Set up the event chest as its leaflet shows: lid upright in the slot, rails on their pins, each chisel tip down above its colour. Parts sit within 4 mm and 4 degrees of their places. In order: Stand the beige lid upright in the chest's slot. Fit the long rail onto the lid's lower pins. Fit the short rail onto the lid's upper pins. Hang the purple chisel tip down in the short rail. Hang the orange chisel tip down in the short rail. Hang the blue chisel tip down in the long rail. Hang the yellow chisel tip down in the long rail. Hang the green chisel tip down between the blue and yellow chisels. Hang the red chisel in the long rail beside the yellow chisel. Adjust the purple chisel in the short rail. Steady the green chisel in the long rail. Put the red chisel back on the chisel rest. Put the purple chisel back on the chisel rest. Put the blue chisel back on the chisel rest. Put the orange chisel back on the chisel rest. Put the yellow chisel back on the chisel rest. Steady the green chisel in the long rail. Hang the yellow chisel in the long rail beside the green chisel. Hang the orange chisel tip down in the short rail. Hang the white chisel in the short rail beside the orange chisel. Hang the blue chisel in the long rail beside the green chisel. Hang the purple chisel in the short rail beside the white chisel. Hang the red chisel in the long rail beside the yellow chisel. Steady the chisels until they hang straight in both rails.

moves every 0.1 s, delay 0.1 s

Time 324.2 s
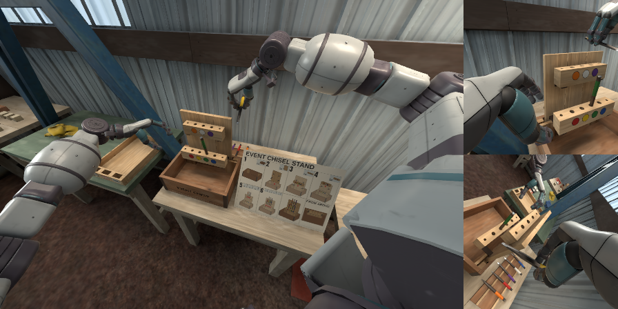C543 R514581414511594531402505520008t522543653i530571655m506570655e631543341 L416619404563577504462535414069t521487653i530398654m506397654e377593269 E468544

R532544531490503502500e502504498
R527549528492502503500
R524551525493502503500
R520556520494503503500
R516558517495503503500
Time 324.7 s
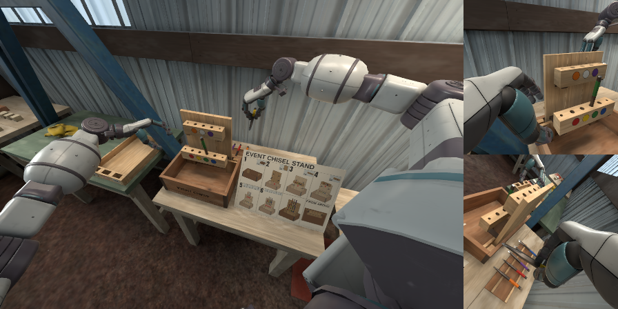C543 R530604429507599514403503523008t522543653i530571655m506570655e631547340 L416619404563577504462535414069t521487653i530398654m506397654e377593269 E468544

R513560514496503504500
R511561512497502504500e492513506
R509562509497502504500
R506561507498503504500
R505561504498503504500
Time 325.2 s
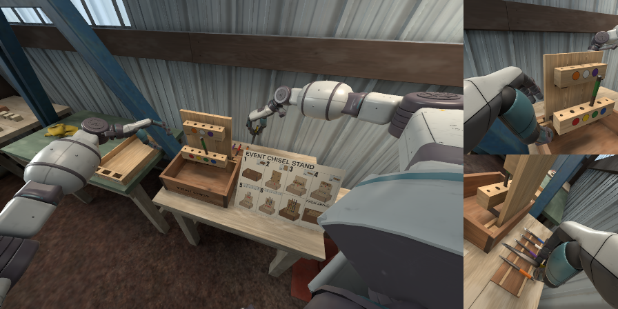C543 R536635436500600506404499527008t522543653i530571655m506570655e628554343 L416619404563577504462535414069t521487653i530398654m506397654e377593269 E468544

R503559503499502504500
R502554501499502503500e488520506
R501548500e488518506
R501537500500501501500e490515504
R500528499e492514503
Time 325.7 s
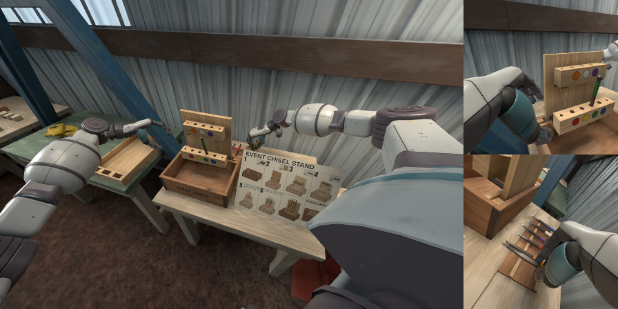C543 R538663437495600502405494531008t522543653i529571655m506570655e622565345 L416620404563577504462535414069t521487653i530398654m506397654e377593269 E468544

R500517500e495509501
R499511499e497506501
R500506500e499503501
hold
hold
